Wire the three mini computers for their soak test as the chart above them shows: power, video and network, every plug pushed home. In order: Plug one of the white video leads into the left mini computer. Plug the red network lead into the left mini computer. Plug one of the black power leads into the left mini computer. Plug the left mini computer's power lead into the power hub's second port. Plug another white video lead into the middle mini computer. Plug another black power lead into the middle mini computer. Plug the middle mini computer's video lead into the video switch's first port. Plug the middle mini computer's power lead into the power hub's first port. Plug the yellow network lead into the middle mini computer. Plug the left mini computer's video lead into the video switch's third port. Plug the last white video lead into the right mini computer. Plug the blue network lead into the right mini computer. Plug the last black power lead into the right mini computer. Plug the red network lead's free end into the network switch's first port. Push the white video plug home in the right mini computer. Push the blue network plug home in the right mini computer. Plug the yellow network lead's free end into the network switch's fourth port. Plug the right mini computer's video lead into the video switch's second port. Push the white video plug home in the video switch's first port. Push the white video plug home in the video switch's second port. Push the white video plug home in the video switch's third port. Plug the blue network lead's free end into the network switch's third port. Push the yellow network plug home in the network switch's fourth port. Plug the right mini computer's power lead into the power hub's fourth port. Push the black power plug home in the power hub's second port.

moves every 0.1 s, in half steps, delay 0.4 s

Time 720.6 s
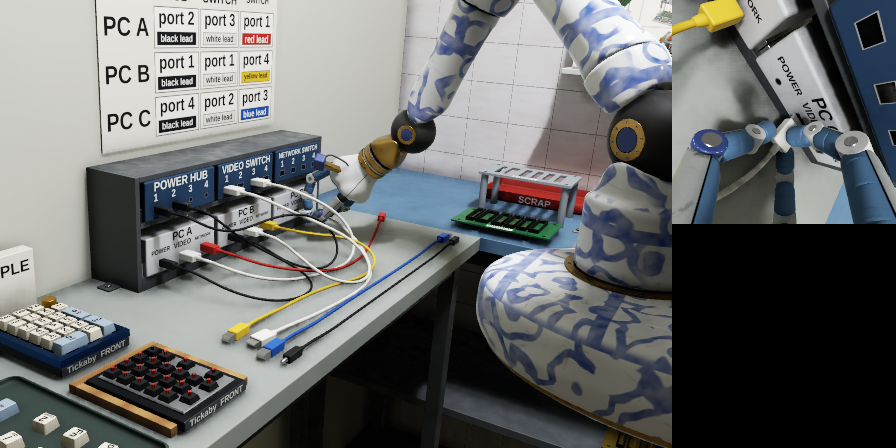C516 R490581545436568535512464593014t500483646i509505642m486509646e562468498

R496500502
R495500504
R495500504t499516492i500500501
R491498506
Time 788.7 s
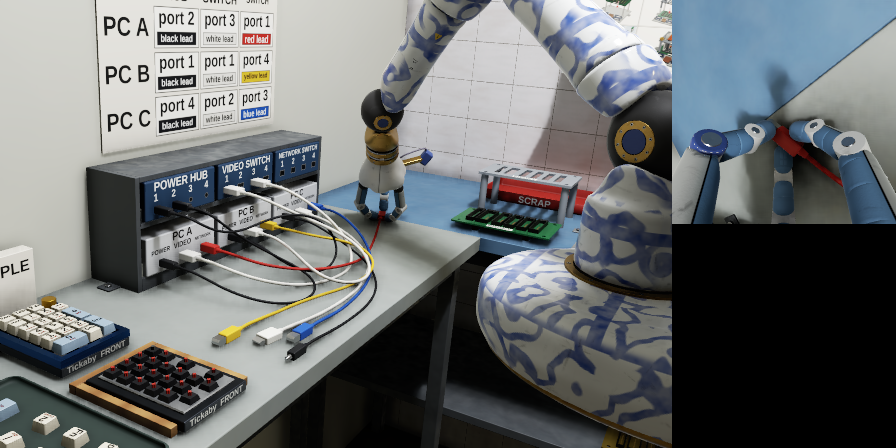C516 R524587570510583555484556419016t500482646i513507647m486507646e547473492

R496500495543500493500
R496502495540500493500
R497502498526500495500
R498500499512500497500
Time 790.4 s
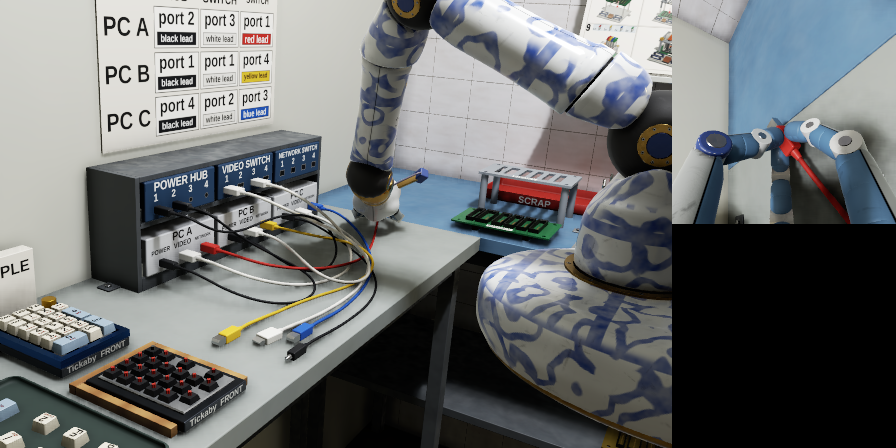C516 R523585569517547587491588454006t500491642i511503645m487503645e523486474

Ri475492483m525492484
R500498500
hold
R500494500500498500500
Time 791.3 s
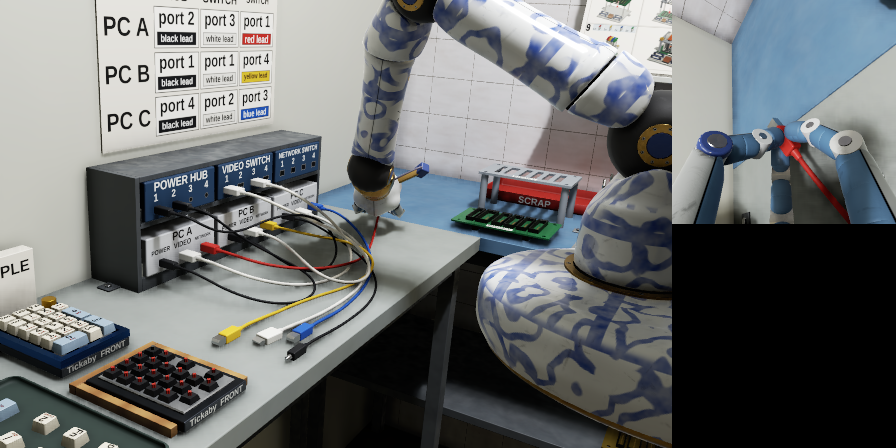C516 R523581568514547587492588454006t500492642i511503645m487503645e525482473

R466428439493452500500e615418497
R453448432493450500500e598440493
R447466427493450500500m526493483e579460492
R441482425494450498500e563474500
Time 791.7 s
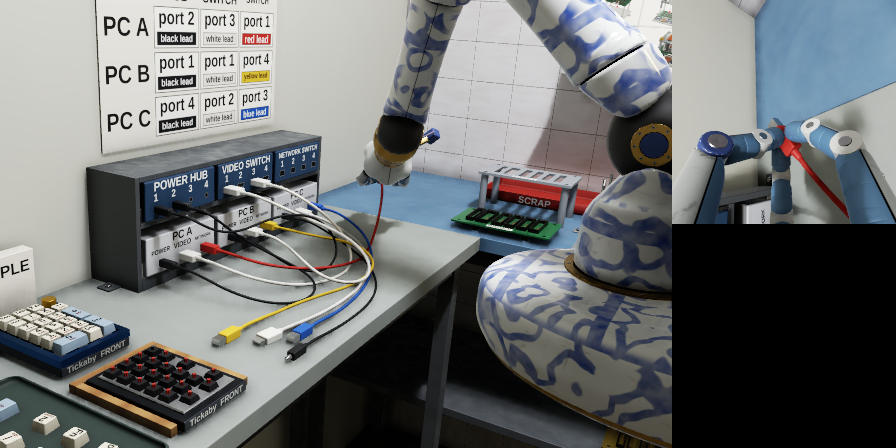C516 R520563561491550586506586450006t500492642i511503645m487504645e547460474

R437496427494448498500t500506497i473493482e552486514
R434506435494448498500m527493483e544498531
R431514443492450497500t500505497e538510546
R431520458492450497500e534522561
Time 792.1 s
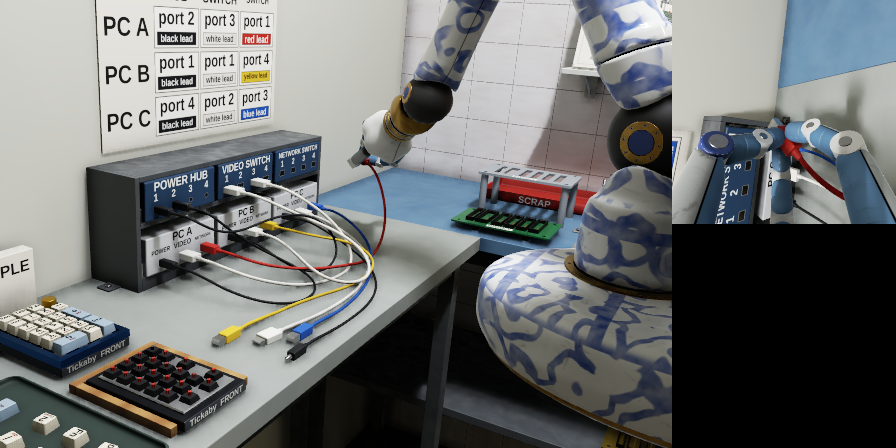C516 R511556548466554577522584451006t500492642i511503645m487504645e560452473

R432522474494450498500e535532574
R442520491496460499500e530538573
R455516503497472498500e523536562
R472510507498484499500t500504498e515526539
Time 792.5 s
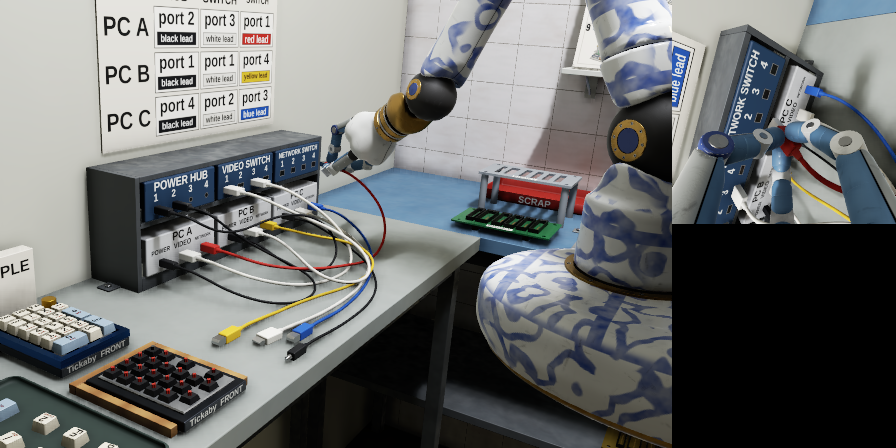C516 R495558534441558556542581460006t500492642i511503645m488504645e570452481

Re508512519
Ri473494482
R500500500499500502500
hold
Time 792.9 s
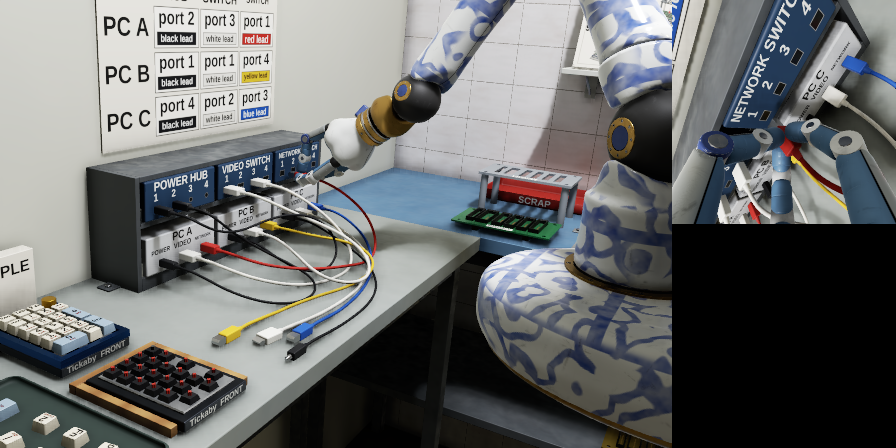C516 R485561533433560543551580468006t500492642i511503645m488504645e574457491

R493500502498502503500
R488502503496504502500
R489502502t500503499i472494482
hold
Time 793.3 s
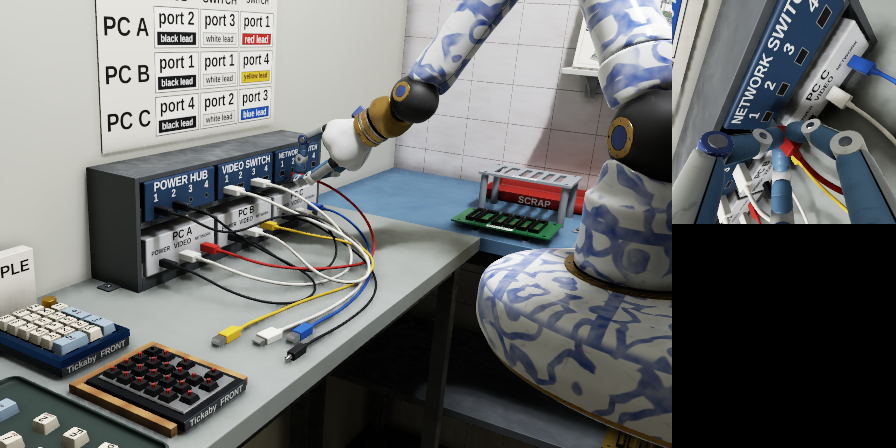C516 R485561533432560541551580469006t500492642i511504645m488504645e575459493

R500498500
Rm527494482
hold
R500500503
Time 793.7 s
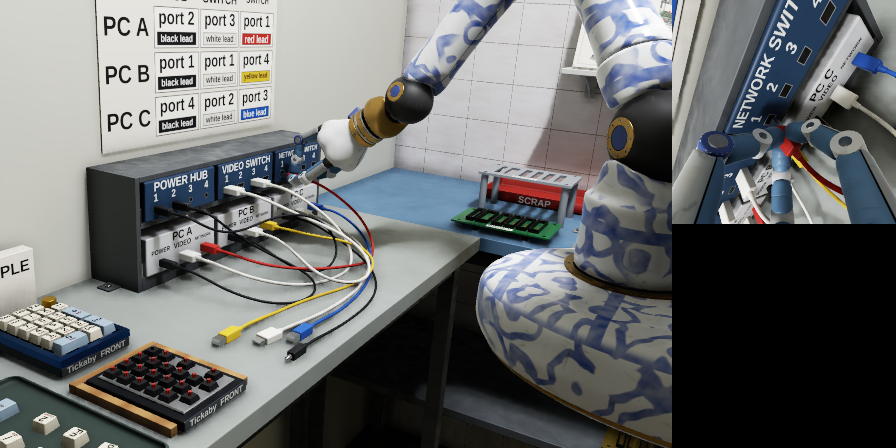C516 R483562533432560542550580466006t500491643i511504645m487504645e574460493

R499498504502500501500t500503499i472495482
R496498505
R493498502t500502499
R493500502
R492500504
R488500506
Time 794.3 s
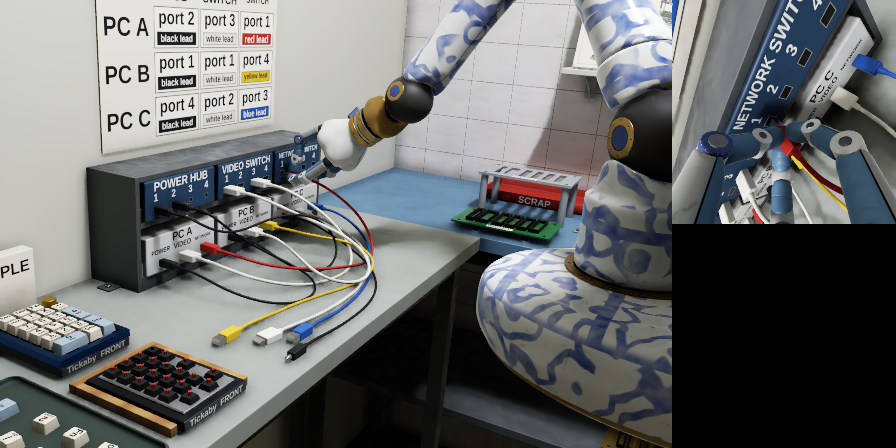C516 R483561534432560542550580467006t500491643i511504645m488504645e574460494

R484500508
Rt500501500
Ri472494481
hold
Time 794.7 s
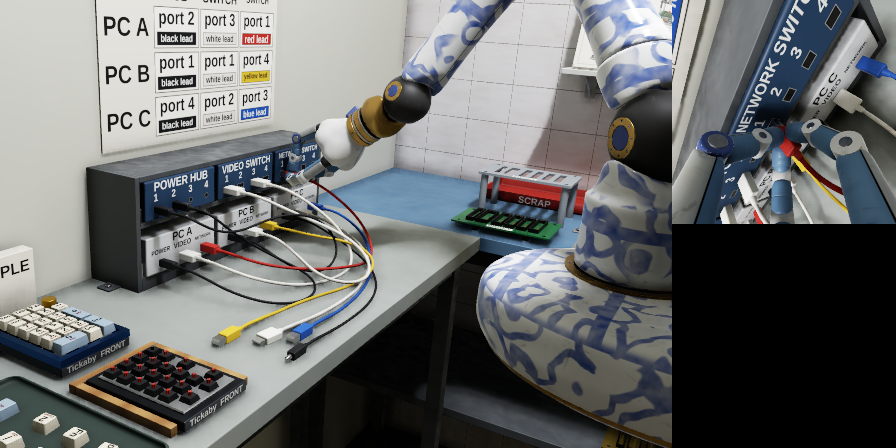C516 R482561535432560542550580467006t500492642i511504645m487505645e573460494

hold
R489500504m528494482
R487500508
R484498508t500499501
R484498508
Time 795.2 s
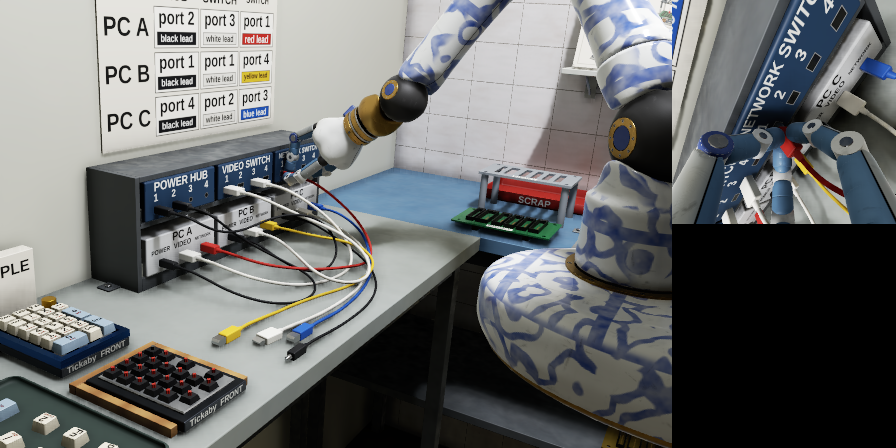C516 R481561535432560542550580467006t500492642i511505645m488505645e572461494

Ri471493481
R485500506
hold
Rm527492483
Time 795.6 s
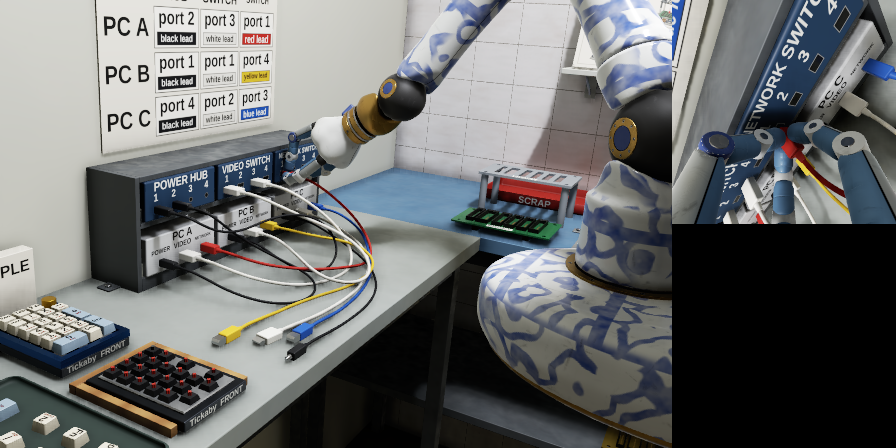C516 R480561535432560542550580466007t500492642i511506645m488507644e572461494

hold
hold
R494502501i485495492m514495493
R500502497i499500500m501500500
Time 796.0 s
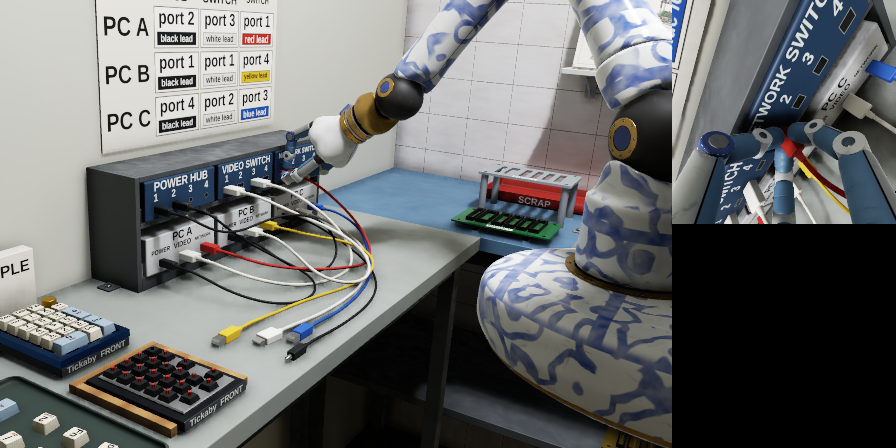C516 R479561536432560542550580467007t500492643i512506645m488507644e571461494

R502500497t500499500i500501500m499501500
R502500497t500498500i501502500
R505502496t500498500m499502500
R508500493t500497500i501502500m499502500
R513496492i500502499
R514494491
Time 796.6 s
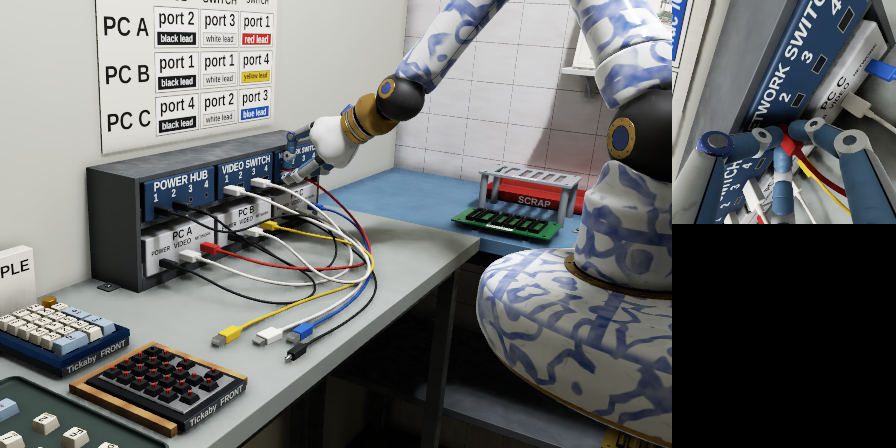C516 R479561535432560542550580467011t500490643i514506646m487507645e572461494

R509496494
hold
Rm501499500
hold
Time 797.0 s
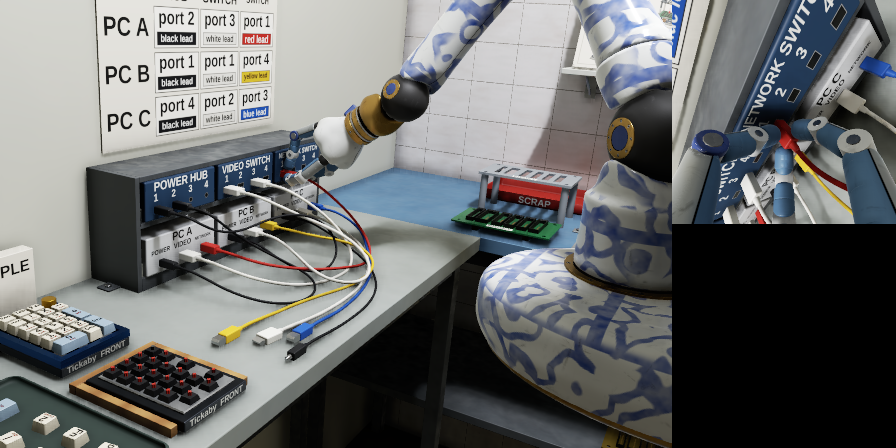C516 R482560534431559542550580467015t500487643i515508645m486509645e574459493

R504498498
R517488490
R532476484t500496501i503502501m497502500e533480483
R543476493502500501500t500493502m496503501e552486494
R550486510503498502500t500492503i504503502m495503502e566500512
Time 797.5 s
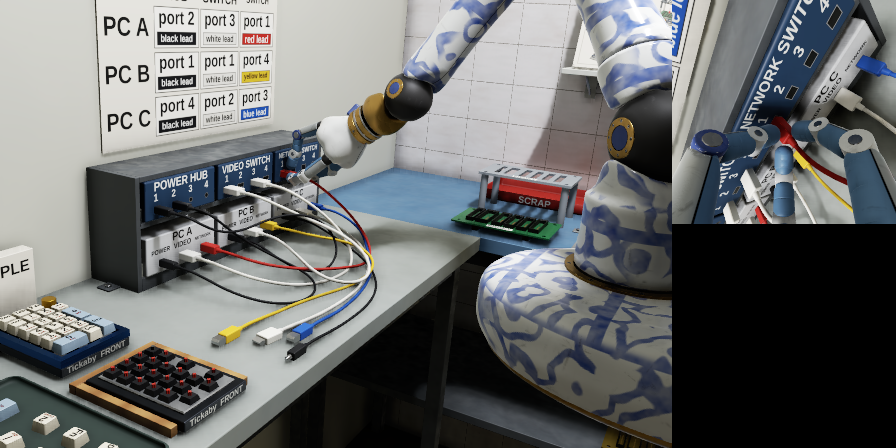C516 R482560534431560542550580467014t500487643i515508645m486508645e574459493

R552500534505496506500
R549512547507496508500t500497502
R546522555506496509500t500498501
R537530553506494509500m499500500
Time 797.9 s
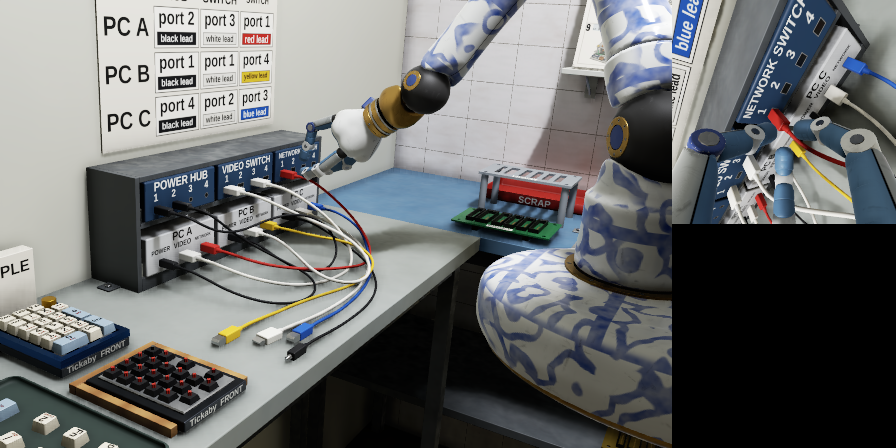C516 R491556533431559543549581468023t500481645i518510646m483510646e584457492

R520544540505496506500
R499554524
R483560510
R480556503
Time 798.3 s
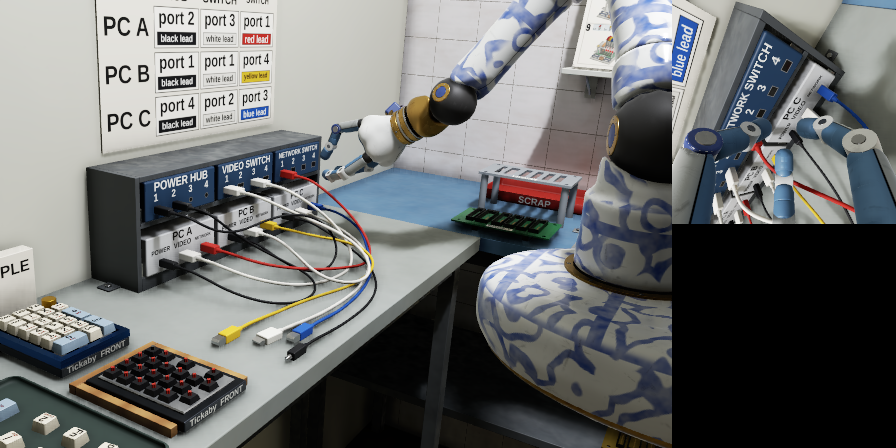C516 R500560543427553543545585473028t500478647i519511647m481511647e598466502

R476544495
R474532488e462520514
R473522482
R475516484
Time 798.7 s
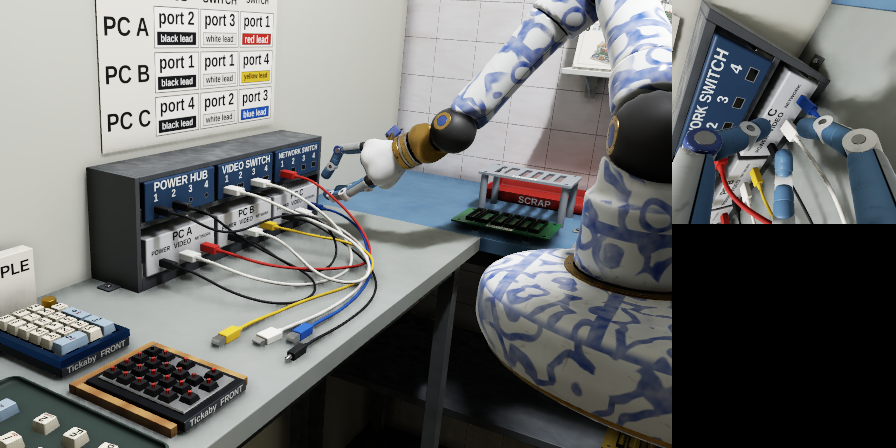C516 R498572547426551543544586474028t500478647i519511647m481511647e596477511

R486508489
R495502496
hold
hold
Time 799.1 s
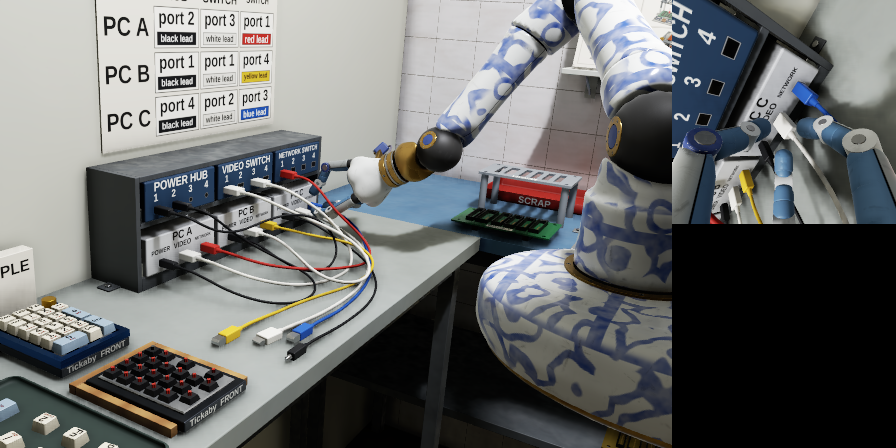C516 R493577544426551543544586474028t500478647i519511647m481511647e589481514

R499508502
R499514502
R499518502
R499518502
